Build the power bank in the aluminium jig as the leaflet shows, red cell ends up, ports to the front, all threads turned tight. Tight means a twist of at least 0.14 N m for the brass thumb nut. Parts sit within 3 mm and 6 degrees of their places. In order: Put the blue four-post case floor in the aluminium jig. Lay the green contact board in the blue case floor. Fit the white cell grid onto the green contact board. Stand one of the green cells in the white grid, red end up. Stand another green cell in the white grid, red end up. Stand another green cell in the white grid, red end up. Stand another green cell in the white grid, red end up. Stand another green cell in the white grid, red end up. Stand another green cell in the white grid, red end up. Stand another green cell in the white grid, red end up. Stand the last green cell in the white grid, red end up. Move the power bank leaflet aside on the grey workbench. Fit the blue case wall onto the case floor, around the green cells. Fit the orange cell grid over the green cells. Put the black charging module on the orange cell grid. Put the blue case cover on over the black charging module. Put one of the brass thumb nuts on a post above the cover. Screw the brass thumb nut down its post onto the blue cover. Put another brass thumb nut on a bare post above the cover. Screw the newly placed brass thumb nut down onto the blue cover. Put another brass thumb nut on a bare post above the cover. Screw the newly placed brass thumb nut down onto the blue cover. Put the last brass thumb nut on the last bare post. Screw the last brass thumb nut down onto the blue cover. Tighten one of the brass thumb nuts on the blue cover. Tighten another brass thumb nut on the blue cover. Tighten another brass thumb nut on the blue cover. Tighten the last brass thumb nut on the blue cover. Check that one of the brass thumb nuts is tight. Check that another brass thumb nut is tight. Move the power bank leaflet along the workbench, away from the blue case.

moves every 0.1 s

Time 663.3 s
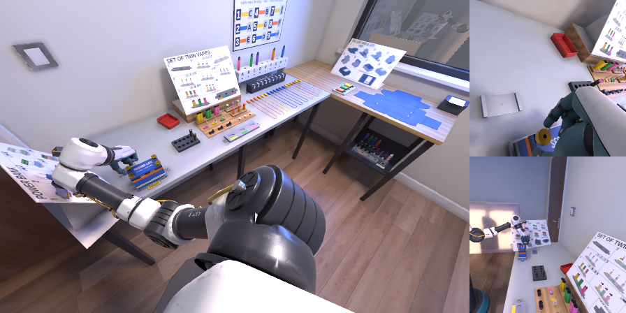C548 R397637356500600500509500600017t515524624i515569625m506543570r490541561l478540555e460614293 E431547

R501497499t500501500m500500505l500500502
R501495499m500500502r500500502
Rm500500502l500500502
Rr500500502
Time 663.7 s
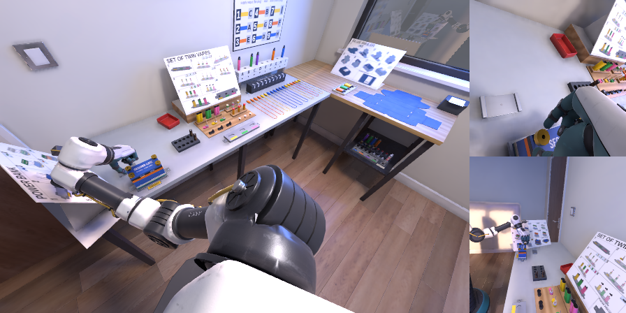C548 R397636356500600500509500600016t515525624i515568625m506543573r490541564l478540557e460614293 E431547

Rr500500502l500500502
hold
Rr500499501l501500501
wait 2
R502483500500498500500i500501500
R504471502500495500500
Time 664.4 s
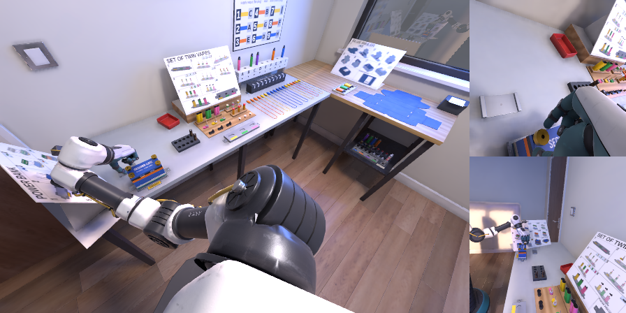C548 R397635356500600500508500600016t515525624i515569625m506543574r490540566l479539559e460614293 E431547

R507473505501489500500
R511487507500484500500
R513495509500482500500i500499500
R514497510500481500500
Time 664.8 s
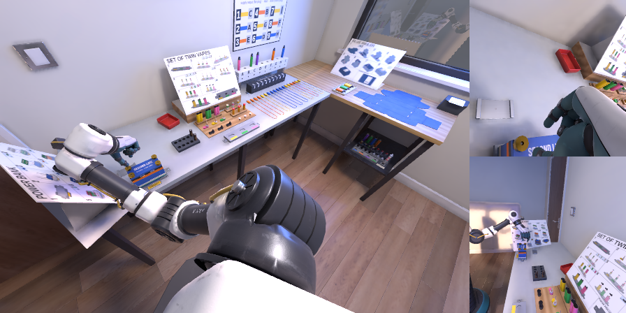C548 R401628360500600500488500599017t515525624i515569625m506543574r490540566l479539559e464616297 E431547

R513499509500481500500
R513498508500481500500
R513498508500481500500
R513498509500481500500
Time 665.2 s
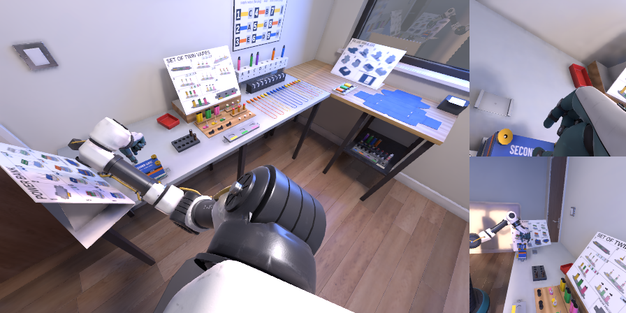C548 R406628364500600500462500592016t515525624i515569625m506543574r490540566l479539559e474620304 E431547

R514498509500481500500
R513498509500481501500
R513498509500481501500
R513498509500482500500
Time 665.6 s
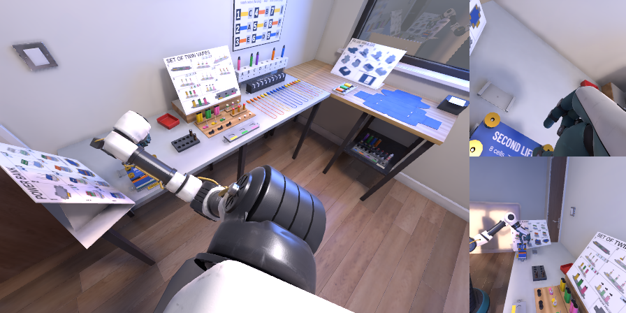C548 R411628368500600500438500578016t515525624i515569625m506543574r490540566l479539559e486620314 E431547

R513498509500482500500
R512500508500482500500
R510508506500486500500
R507514503500491501500
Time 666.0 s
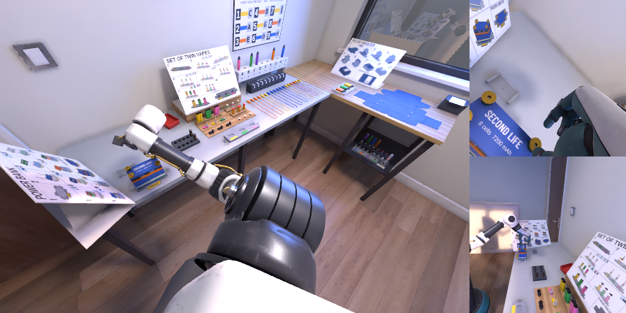C548 R415629371501600501422500562016t515525624i515569625m506543574r490540566l479539559e498617324 E431547

R503511501
hold
R500499499500500500500
hold
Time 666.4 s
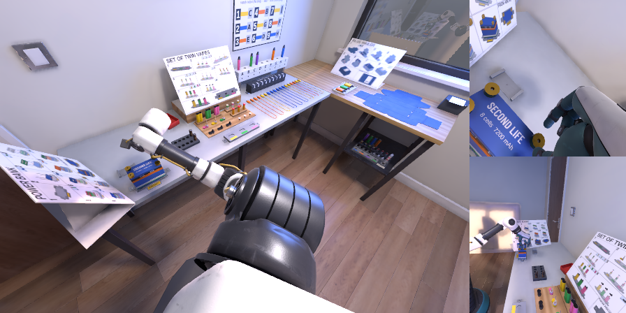C548 R416633372500600500419500558016t515525624i515569625m506543574r490540566l479539559e501617324 E431547

hold
hold
R501500499500496500500t500503500i500498500
R501501499500492500500t501507499i501494499m500500498r500501498l500500499
R502502500500490500500t500502500i500499500m500501500r499500500l500500501
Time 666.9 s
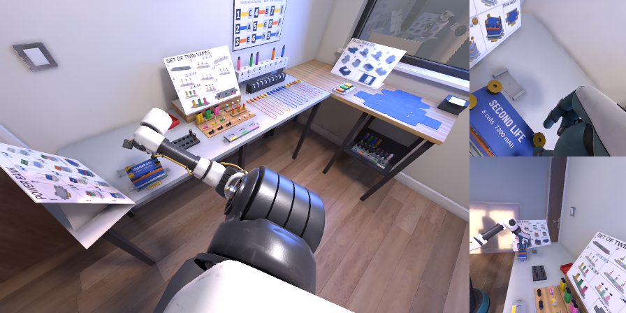C548 R416633372500600500416500554013t515527624i516567625m506543574r490540565l479539559e503617326 E431547

R502502500500490500500t500498500i499501500m500500501r500500501l500500501
R501504499i499503501
R500506498500498500500
R500505498
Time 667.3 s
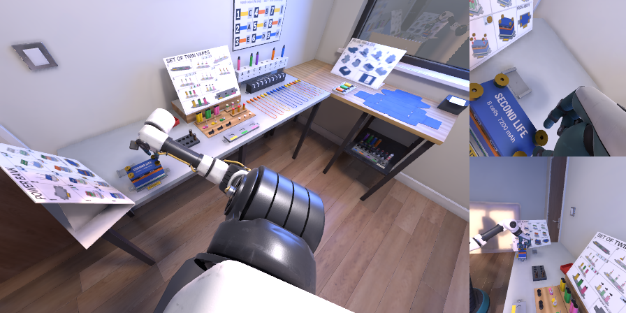C548 R417636372500600500411500546015t515526624i515568626m506543575r490540566l479539560e504616327 E431547

hold
hold
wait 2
R501499499
Rt500505500i500494500
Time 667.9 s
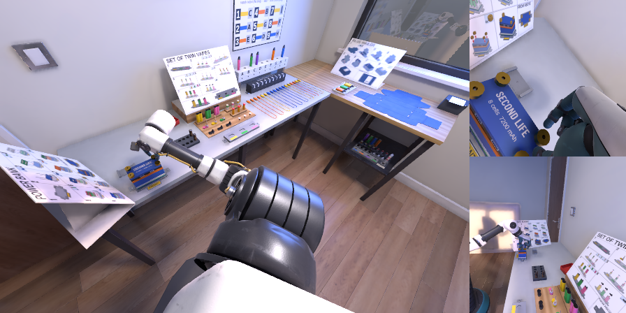C548 R417637372500600500411500546015t515526624i515569626m506543575r490540566l479539560e505616327 E431547

R500499499
Ri500493500
Rt500504500i501493500
Rt500501500i500496499
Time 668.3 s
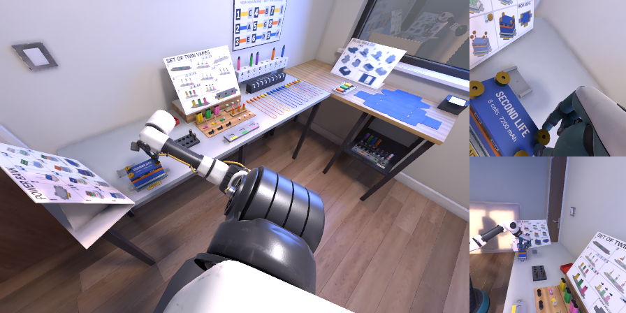C548 R417637373500600500411500546009t515529624i515563626m506543575r490540566l479539560e505616327 E431547

Rt501507498i502492497m500500498r500500498l500500498
Rt501512496i502487495m500500497r500500497
Rt501514496i502486495l501500497
Rt502514496i502486495m500500497r500500497
Rm500500497r500500497l501501497
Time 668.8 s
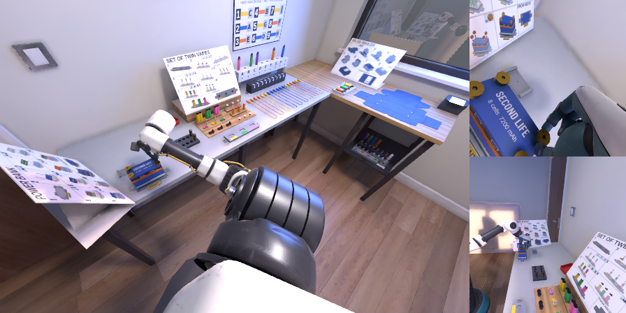C548 R417637372500600500411500546007t515531624i515561625m506544572r491540563l479539557e505616326 E431547

Rm500500497
Rm500500497r500500497l500500498
Rm500500497l500500498
Rm500500497r499500497l500500498
R501498499500504500500
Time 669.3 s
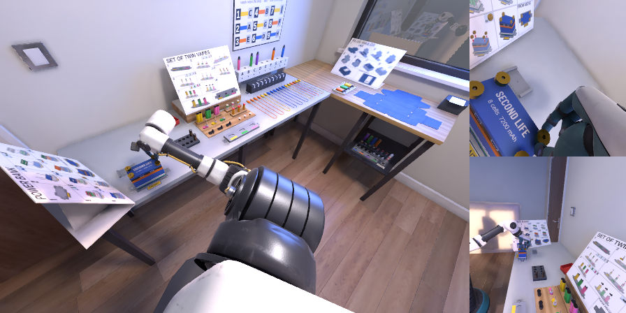C548 R417637372500600500411500546007t515531624i516561625m507544567r491540559l479540554e505616326 E431547

R501498499500511500500m500500497r500501498l500501498
R500498499500513500500
hold
R501498499t504514496m500501498r499501499l500501499
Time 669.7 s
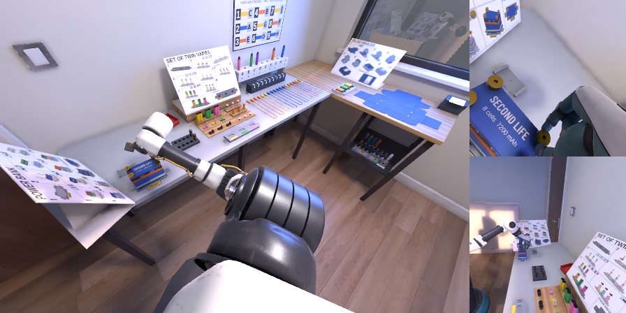C548 R417637373500600500418500557007t513531624i516561625m507544564r491541557l479541552e503618324 E431547

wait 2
Rt502507498i501493498
Rt499500500i500499500m500499501r501500500l500499500
Rt500498500i500502500
Rt500496500i500504500
Rt500496500i500504500
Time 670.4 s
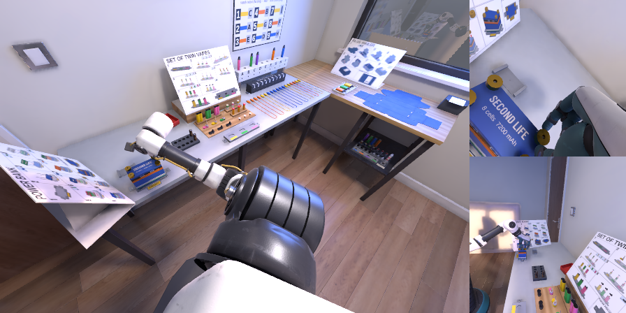C548 R417637373500600500418500557012t513528624i516565625m507544563r491541556l478541551e503618324 E431547

hold
R500498498t501499500i500502500m500500504r500499502l501500501
Ri499502500m500500506r499499506l501499505
R500497498m500500506r499500505l500499504
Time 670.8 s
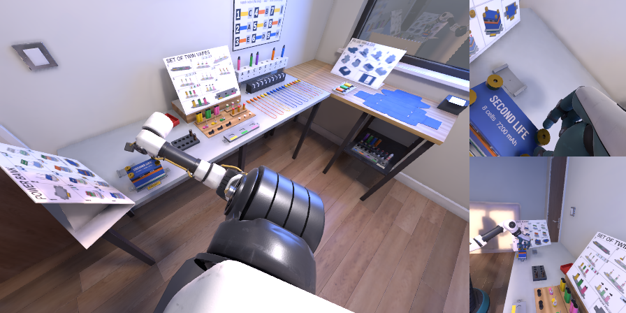C548 R417637373500600500418500557015t514526624i515568626m507544568r490540560l479540554e503618324 E431547

R500495499t501499500m500500506r500500503l500499503
R500495499m500500505r500500502l500500502
R500496499r500500502
Rl500500502
Rr500500502l500500502
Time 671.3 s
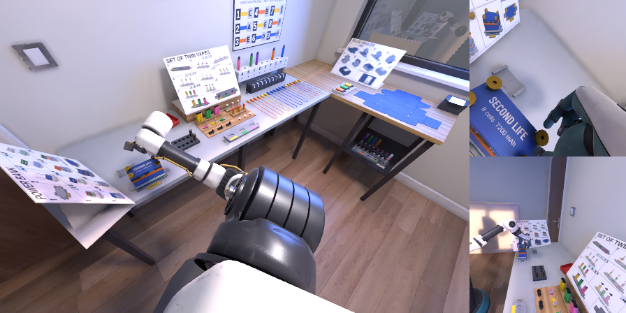C548 R417636373500600500418500557016t514525624i515568626m507544574r490541564l478540558e502618324 E431547

Rr500500502
Rr500500502
Rl501500501
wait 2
R501498499500506500500l500499501
R501498499500512500500
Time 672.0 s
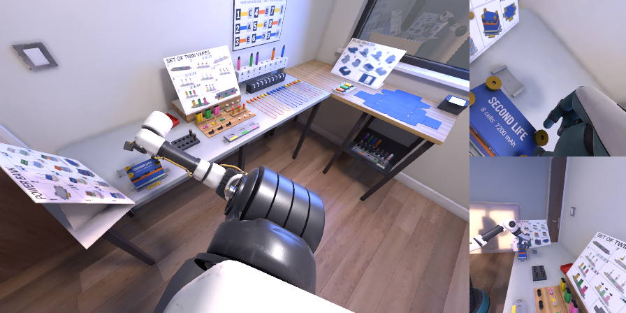C548 R417636373500600500419500559016t514525624i515568626m507544574r490541566l479539559e502618324 E431547

R500498498500516500500
R500498498501516500500
R500498498501515500500
R501499499500515500500
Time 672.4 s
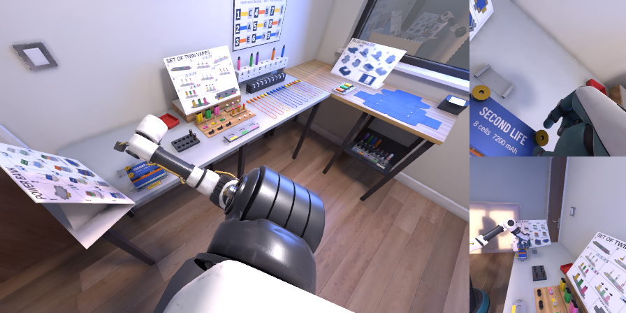C548 R417636373500600500434500575016t514525624i515568626m507544574r490541566l479539560e497621319 E431547

R501499499500515500500
R500498499500514500500
R500499499501509500500
R500500498
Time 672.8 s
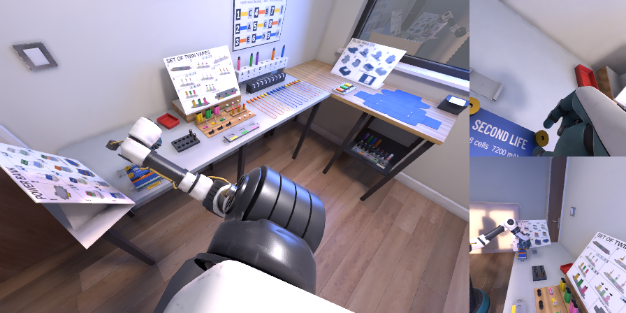C548 R417636373499600500449500586016t514525624i515568626m507544574r490541566l479539560e492622315 E431547

R501500499500500499500
R501499499
hold
hold
hold
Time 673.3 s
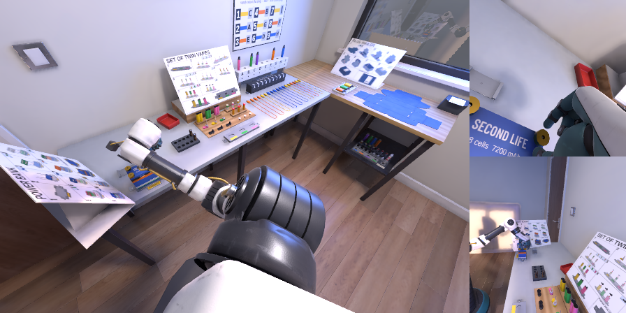C548 R417637373500600500450500586016t514525624i515568626m507544574r490541566l479539560e492622315 E431547

R500499498
Rt500504501i500494500
hold
R501499499t500505500i500494500
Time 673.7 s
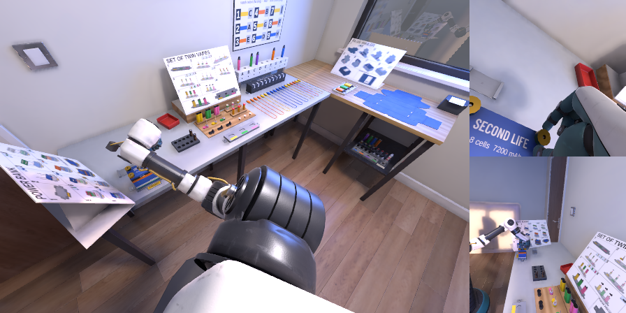C548 R417637372500600500450500586011t515528625i515564626m507544574r490541566l479539560e492622314 E431547

Rt501506500i501494500
Rt500506500i500498500
Rt501503499i501495499
Rt501509497i502489496m500500498r500500498l500501498
Rt501515495i503482494m500500497r500500497l501500497
Rt501517494i503482493l501500497
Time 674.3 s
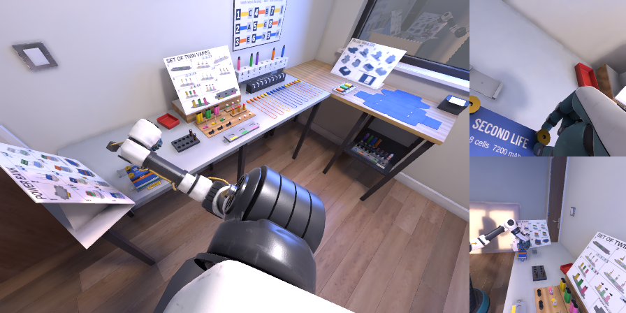C548 R417637373500600500450500586007t515531625i516561626m507544572r490541564l479539558e492622314 E431547

Rt502518494i503482493m500500497r500500497l501501497
Rm500500497r500500497l501501497
Rm500500497
Rm500500497r500500497l500500498
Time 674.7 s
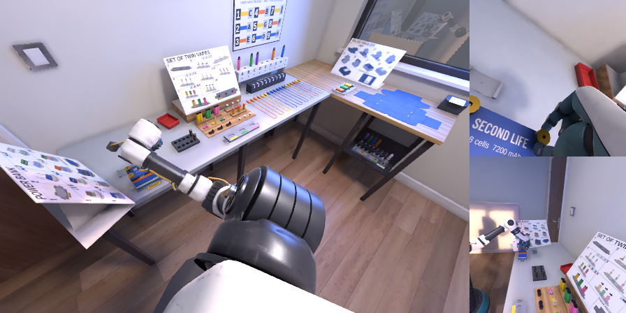C548 R417637373500600500450500586006t515531624i516561625m507544568r490540560l479540555e492622314 E431547

hold
R500498498500504500500t502526490i504474489m500500497r500501497l500500498
R500498498500511500500t503533485i506467483m500500497l500501498
R500498498500516500500t504534485i506466483
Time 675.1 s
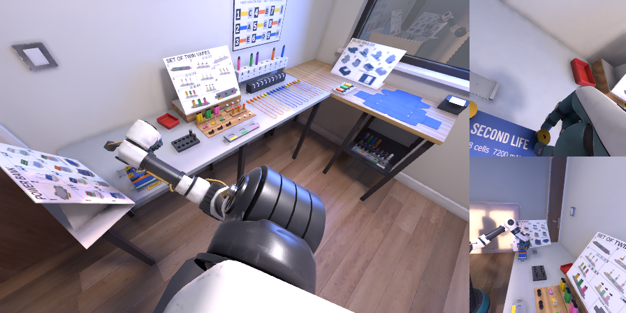C548 R417637372500600500458500591005t514532624i516561625m507544565r490541557l479541552e490622313 E431547

R500497499500518500500m500501498r499501499l500501499
R501497499501514500500r499501499l500501499
R501498499501508500500
Rt509534484r500501499
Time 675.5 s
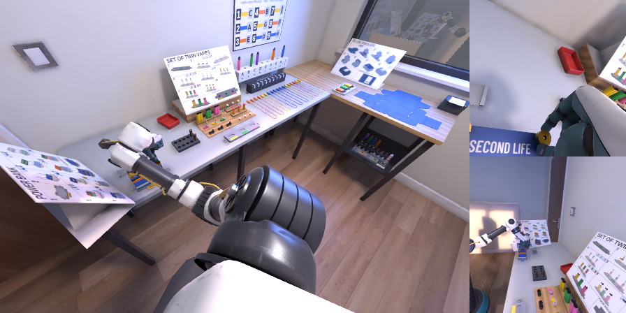C548 R417637373500600500474500597006t511532624i516560625m507545563r490542556l478542551e486622310 E431547

hold
hold
R502498499500499500500
Rt510534484
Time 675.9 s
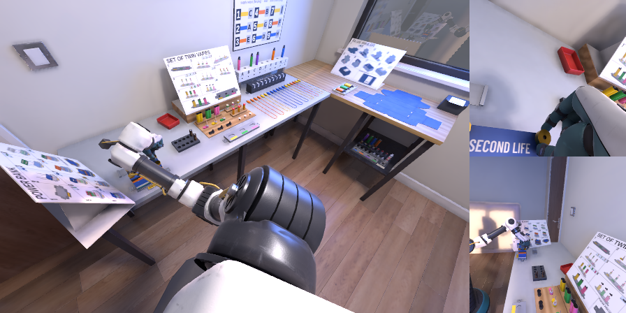C548 R417637373500600500473500596006t512532624i516560625m507545563r490543556l478542551e486622310 E431547

R502498499500499500500
hold
hold
hold
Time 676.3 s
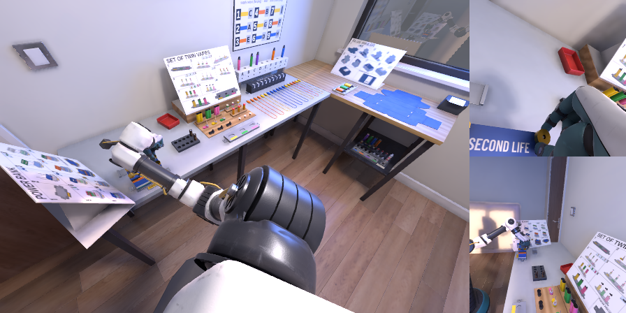C548 R417637373500600500472500596006t514532624i516560626m507545563r490543556l478542551e486622310 E431547

R501498499500507500500
R501498499500513500500
R501498499500511500500
hold
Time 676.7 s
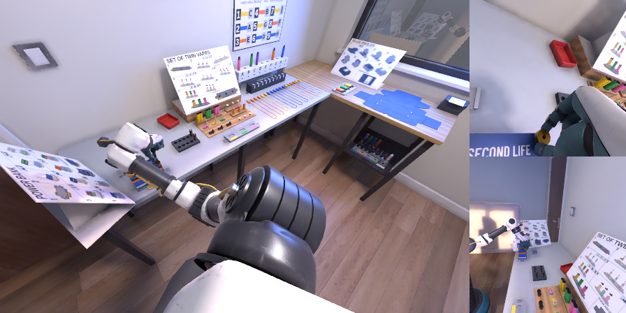C548 R417637373500600500484500599006t514532624i516560626m507545563r490543556l478542551e484622309 E431547

hold
R501498499500508500500
R501498499500514500500
R500498499500511500500
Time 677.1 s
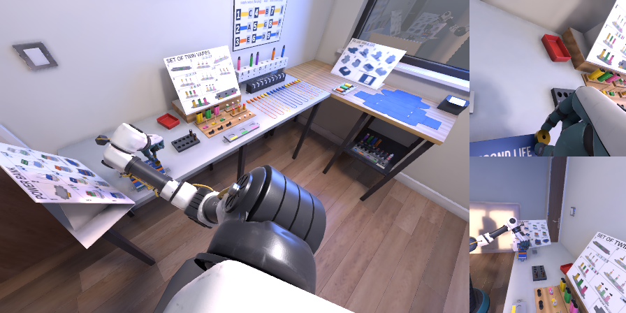C548 R417637373500600500496500600006t514532624i516560625m507545563r490543556l478542551e481621308 E431547

hold
R501497499
Rt510534484
hold
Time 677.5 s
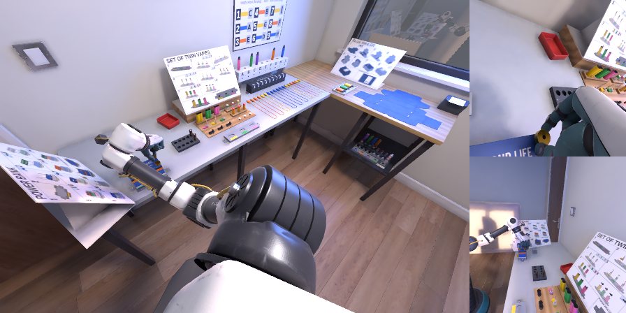C548 R417637373500600500498500600006t514531624i516560625m507545563r490543556l478542551e480621308 E431547

hold
R501498499500506500500
R501498499500510500500
R500498499500508500500
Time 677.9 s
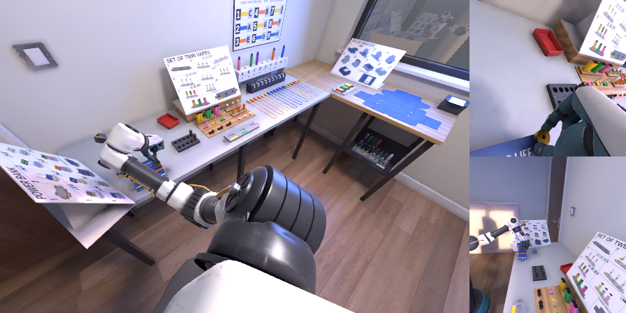C548 R417637373500600500504500600006t515531624i516560625m507545563r490543556l478542551e478621307 E431547

hold
hold
R501498498500508500500
R501498498500514500500
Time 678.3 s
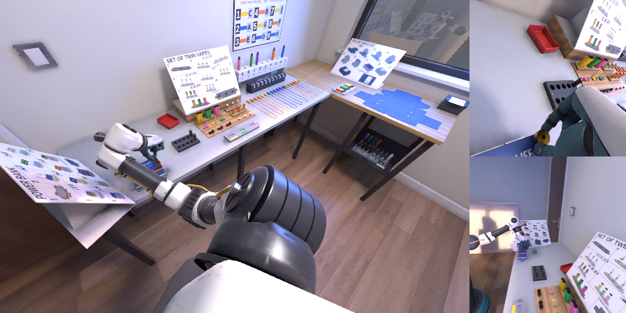C548 R417637373500600500514500599006t515531624i516560625m507545563r490543556l478542551e477620307 E431547

R500498498500511500500
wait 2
Rt507527490i504475489
Rt503510497i501491497
Rt500499500i500501500
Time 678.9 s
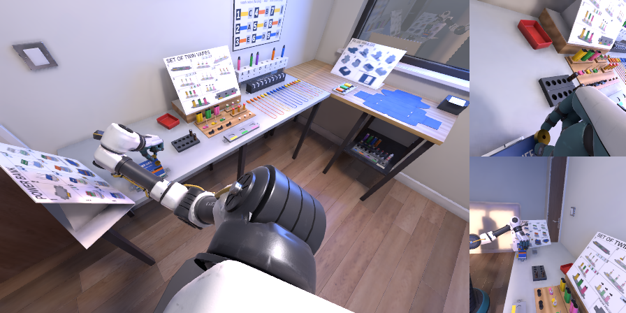C548 R417637372500600500520500598007t514531624i517561626m507545563r490543556l478542551e474619306 E431547

Rt500497500i499503500
Rt500495500i499504500
R501498499t501493500i499507499m500498503r500500503l501498502
Rt501496500m500498505r500499504l501497503
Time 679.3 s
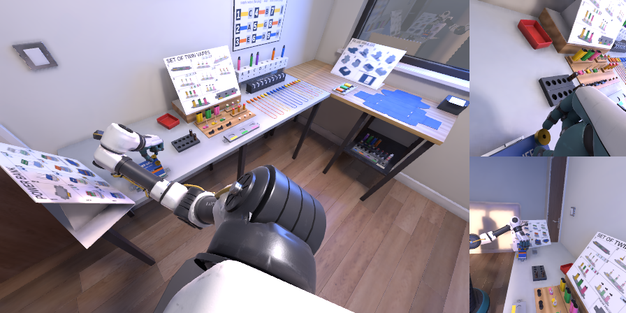C548 R417637372500600500520500598014t514526624i516566626m507544564r490543557l478541551e474619306 E431547

Ri499503500m499499509r500498507l500499504
Rt501501500m499500506r500499504l500499503
R500496499i500499500m500500503r500500504
R500494499m500500502r500500502l500500502
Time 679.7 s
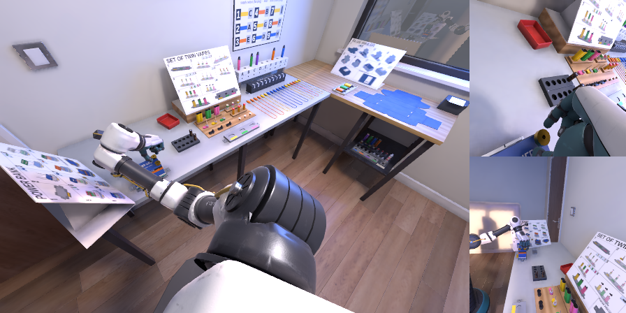C548 R417637373500600500520500598016t515525624i515569626m506543571r490541563l478539556e474619306 E431547

Rm500500502r500500502l500500502
R501497499r500500502
Rm500501502l501500502
Rr500499501
Rr500499501l501500502
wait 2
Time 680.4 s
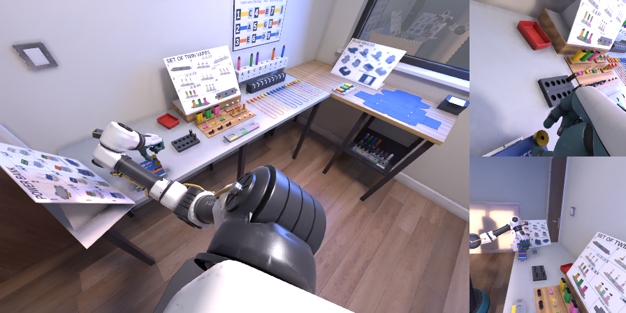C548 R417636373500600500520500598016t515525624i515568625m506544574r490540566l479539559e474618307 E431547

R501498498500493500500
R501498498500485500500
R501498499501481500500
R500498499501480500500
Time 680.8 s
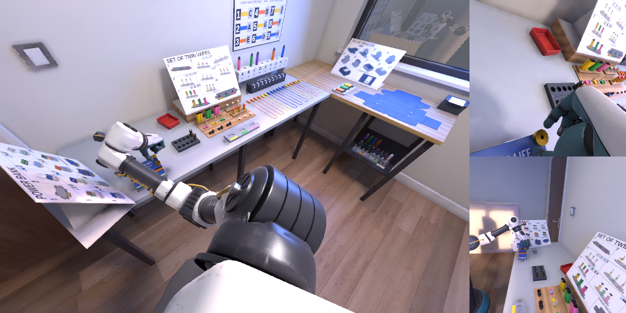C548 R417636373500600500504500600016t515525624i515568625m506544574r490540566l479539560e478620307 E431547

R500498499500480500500
R500498499500481500500
R500498498500481500500
R500498498500480500500
